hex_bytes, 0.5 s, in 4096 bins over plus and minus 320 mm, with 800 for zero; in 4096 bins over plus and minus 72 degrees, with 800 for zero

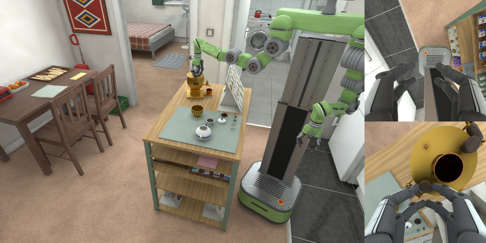R 112 708 1638, 0 100 0, 70 0 71, 20, tips 18 -17 146, 18 18 146, -18 7 142, -18 -6 142. L 716 858 934, 0 100 0, -78 0 62, 40, tips 18 28 146, 18 -28 146, -18 -28 146, -18 28 146. Base. Camera 1794, -1 58 81, 100 2 0

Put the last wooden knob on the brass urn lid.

7FB802812800800800F5D800800800800800800800800800800800800800800800800800800AEF800800800800800800800800800800800800800800800
